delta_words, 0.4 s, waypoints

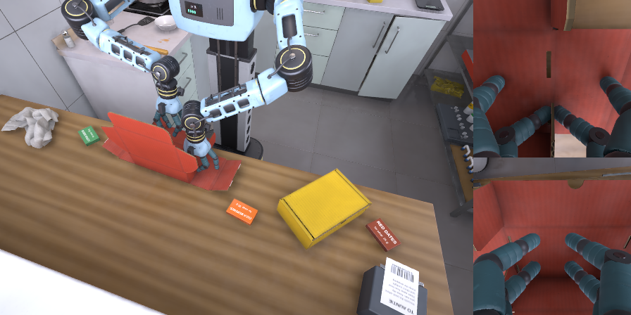R -229 655 641, -8 98 -19, 93 0 -36, 26, tips 19 -20 131, 19 22 131, -19 23 132, -19 -22 132. L -124 714 522, -2 100 -7, 93 0 -37, 102, tips 18 60 131, 19 -59 131, -19 -6 127, -19 7 127. Base. Camera 730, 1 79 62, 100 -1 0

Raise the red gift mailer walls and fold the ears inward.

R left 63 up 31 away 56 tipnear 23 tipleft 9 close 15t500501500i500497501m500496500r500502500 L right 1 down 11 near 1 tipnear 1 tipright 1 close 15t502498501i500502502m500514493r500486492 B500500500
